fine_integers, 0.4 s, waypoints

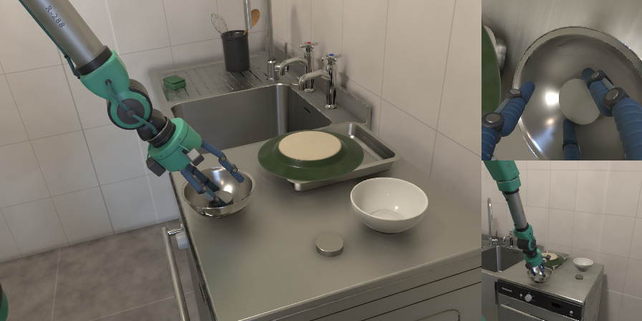R 683 -123 976, 54 -10 -83, -57 -77 -28, 69. Camera 368 -889 1519, 37 79 -49, 88 -47 -9
68300,-12314,97648,-27330,10184,-8699,6906

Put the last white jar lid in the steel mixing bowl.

68309,-12317,97656,-27330,10186,-8694,8220
